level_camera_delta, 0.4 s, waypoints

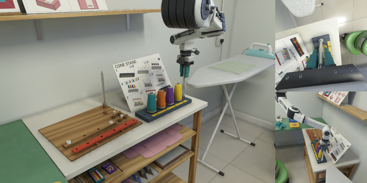R 281 416 1287, 0 100 0, 62 0 -79, 24. Base. Camera 1396, -1 38 93, 100 2 0

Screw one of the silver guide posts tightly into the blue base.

R500500500501500500476 B500500500
